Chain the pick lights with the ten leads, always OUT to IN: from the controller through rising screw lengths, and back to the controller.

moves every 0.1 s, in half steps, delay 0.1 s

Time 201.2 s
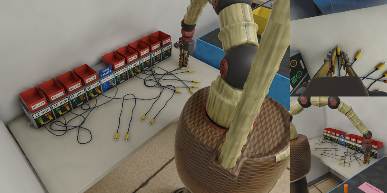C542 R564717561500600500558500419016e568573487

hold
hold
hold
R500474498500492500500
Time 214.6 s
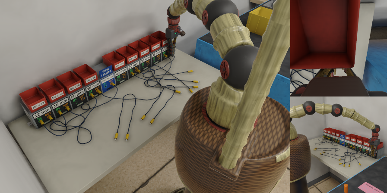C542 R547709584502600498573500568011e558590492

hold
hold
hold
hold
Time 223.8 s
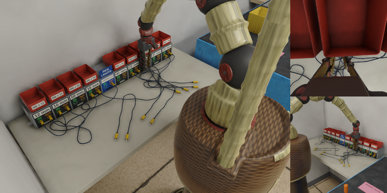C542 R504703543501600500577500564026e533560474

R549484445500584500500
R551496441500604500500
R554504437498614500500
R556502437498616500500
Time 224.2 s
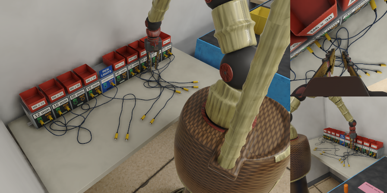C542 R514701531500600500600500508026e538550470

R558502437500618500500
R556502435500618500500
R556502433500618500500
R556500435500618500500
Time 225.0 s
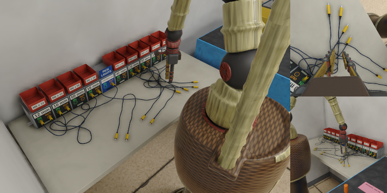C542 R538703506500600500497500400026e550540462

R538500456500576500500
R524498471498552498500
R511498485498526498500
hold
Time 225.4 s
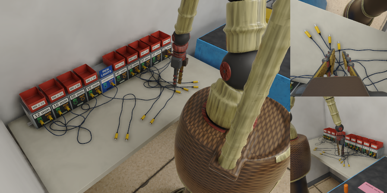C542 R544703498500600500450500413026e554537460

hold
hold
R502512494502494500500
R502528492502488500500
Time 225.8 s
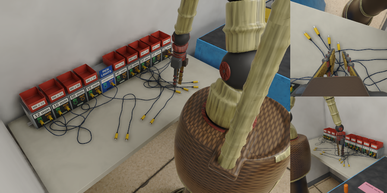C542 R544704498500600500450500414026e554537460

R502546492500486500500
R502550498500488500474
R502544498
R502528496
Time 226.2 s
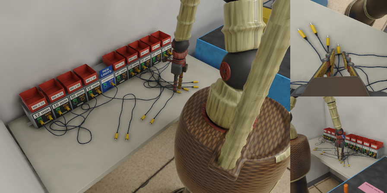C542 R545714497500600499457500410026e553544464

R500510496
hold
hold
hold
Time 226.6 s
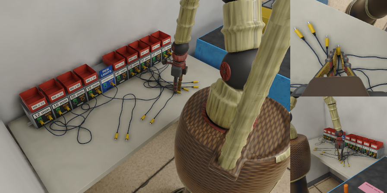C542 R545716497500600500458500409012e553547465

hold
R502482496500490500500
R500462498500478500500
R498440502500460500500
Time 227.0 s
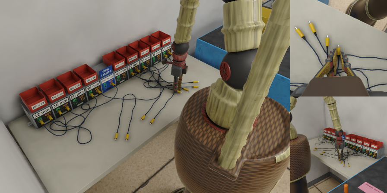C542 R545714497500600500462500408011e553547465

R492430508500446500500
R484444527500428500500
R473470546500416500500
R465492560498404498500
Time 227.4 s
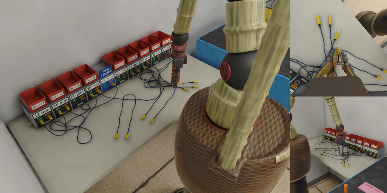C542 R542703501500600500504500400011e553538460

R462496570500396500500
R460498570500392500500
R460498568502392502500
R460496566502392500500
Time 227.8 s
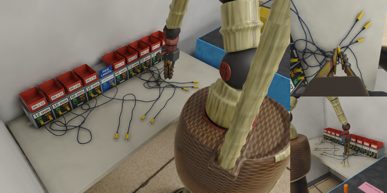C542 R534703516500600499570499429011e549542465

R462496568502392500500
R460496570502392500500
R460500568500392500500
R458500569502394500500
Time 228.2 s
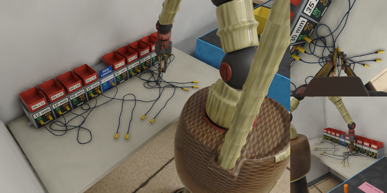C542 R526703531500600500600500498011e545549470

R458504567502402502500
R459512560502424502500
R463518548502446500500
R472518532502466500500
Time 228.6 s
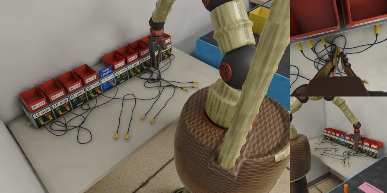C542 R517706545500600499583500556011e541558476

R481510519502482502500
R492502506502492502500
hold
hold
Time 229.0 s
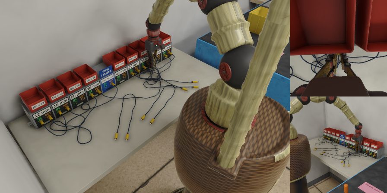C542 R514709548500600500575500566011e539564478

hold
R498496500506496504500
R496494502511494509500
R496492502508494508500
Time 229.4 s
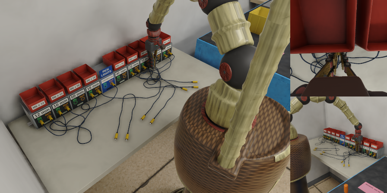C542 R513709549498600503574500568011e539564478

R498492502
R494496502
R492498506
R490496509
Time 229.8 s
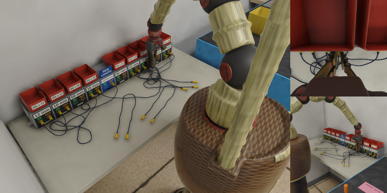C542 R512708550496600505572500569011e540562477

R490492509502500502500
R489490513
R489490515504500504500
R487488515
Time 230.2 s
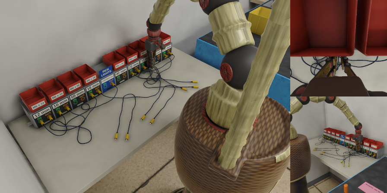C542 R512708551496600504572500569011e539564478

R485488517
R483488519506500504500
R487486517
R487486517508500504500
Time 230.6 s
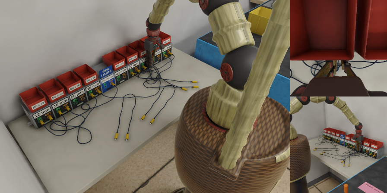C542 R511708552495600504573500569011e539565478

hold
hold
R494490506504500504515
R500494498500500502500
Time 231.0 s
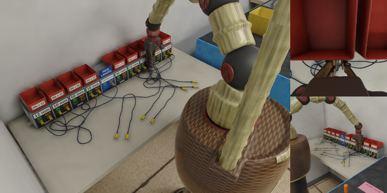C542 R511708552496600505573500569011e538565478

R502494496
hold
R502496496
hold
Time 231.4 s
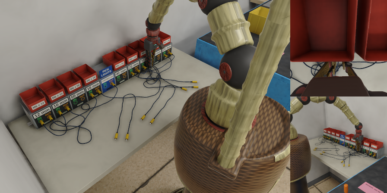C542 R510708552495600505573500569020e539564478

hold
hold
hold
hold
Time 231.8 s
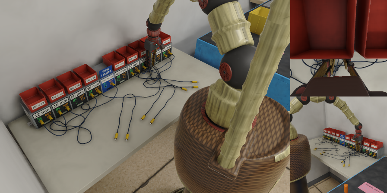C542 R511708552495600505573500569026e539564478

R505476490500502498500
R515456481500508498500
R526450470500528498500
R540464458498550498500
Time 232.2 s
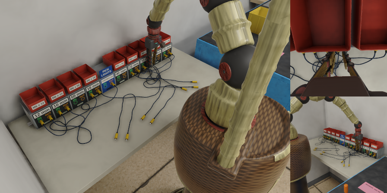C542 R513703550496600505575500566026e540560476

R549482447496576500500
R557496441496596500500
R562502436498606500500
R562502434498610500500
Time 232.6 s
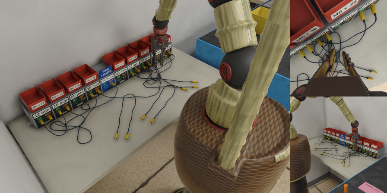C542 R523701539499600505599500514026e544551472

R562500432496610500500
R562502432496612500500
R564502434498612500500
R564502434498610502500
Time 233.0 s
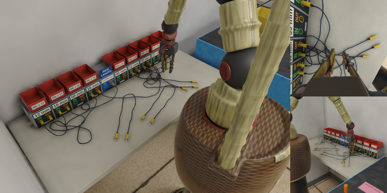C542 R536702526502600503580500439026e549545468

R562500434498610502500
R562502432498610502500
R562502432498610502500
R562502434498610502500
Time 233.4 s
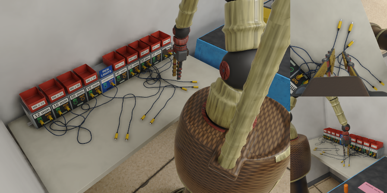C542 R549703512501600501513501401026e557541464

R559500439500602502500
R551500447500590500500
R538500458500568500500
R524500473500546500500
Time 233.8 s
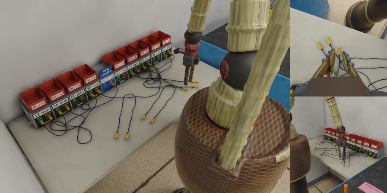C542 R561703501500600500447500415026e564537461

R513498485500522500500
hold
hold
hold
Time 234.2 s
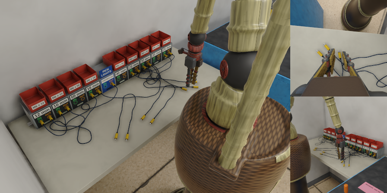C542 R563704499500600500435500424026e566537460

R484500507500492500500
R471504516500484500500
R461512520500480500500
R463522520500480500500
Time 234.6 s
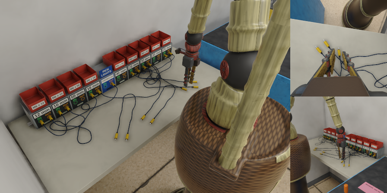C542 R559705501500600500441500419026e564538461

R475538513500486500500
R490550505500494500474
R500546496
R502530496
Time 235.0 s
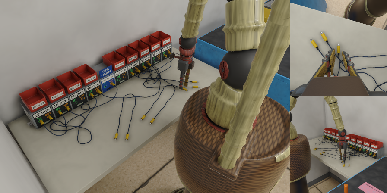C542 R555714504500600499447500415026e560545466

hold
R500502494
hold
hold
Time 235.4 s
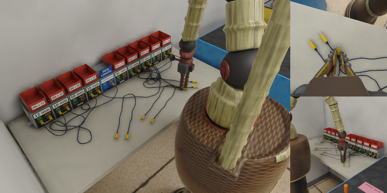C542 R555716504500600500447500415012e560549467

R500482496500490500500
R500460496500476500500
R496436504500460500500
R493428510500444500500
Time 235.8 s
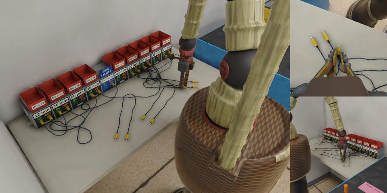C542 R554711504500600500457500410011e560546466

R484446531500424500500
R475474550498410500500
R466492566498398500500
R460498572500392500500
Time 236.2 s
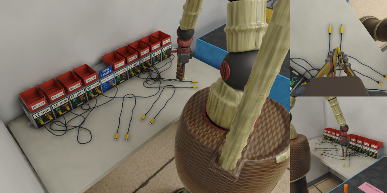C542 R551703511500600500512500401011e559540464

R458498571502390500500
R460496568502388500500
R462496568502388500500
R462496570500388502500
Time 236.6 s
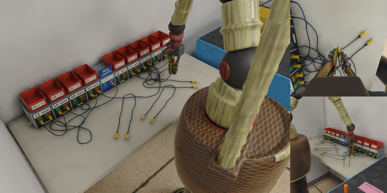C542 R542703527501600500579499439011e555546469

R460498572500388502500
R460498572502390500500
R460500570502392500500
R458502569502396500500
